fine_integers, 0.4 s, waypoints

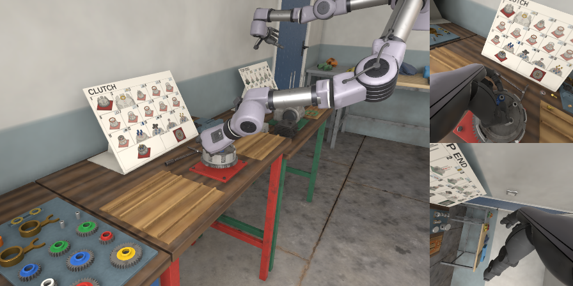R 643 -365 338, -59 -67 -45, 68 -71 16, 96, tips 15 -12 123, 26 105 124, 5 106 125, -16 106 122, -40 102 103. L 495 527 90, 37 -64 -68, -75 -64 19, 13, tips 15 -27 108, 23 -66 110, 5 -44 72, -11 -41 64, -27 -38 58. Base. Camera 8 1292 492, 49 -78 -40, -84 -54 2
64260,-36475,33832,21783,7517,-12374,9600,1503,-1207,12306,2592,10544,12443,500,10635,12532,-1610,10619,12174,-3972,10202,10318,49463,52709,9026,23109,-9564,8748,1273,1537,-2708,10790,2258,-6569,10983,500,-4394,7229,-1146,-4120,6357,-2707,-3759,5805,0,0,0

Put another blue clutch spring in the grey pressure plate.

64261,-36473,33833,21784,7517,-12374,9600,1499,-1201,12307,2592,10539,12445,500,10631,12533,-1610,10615,12175,-3972,10200,10320,49308,52963,9983,23108,-9565,8750,1253,1524,-2758,10786,2240,-6598,10940,500,-4395,7358,-1144,-4010,6579,-2696,-3754,5836,2,13,0
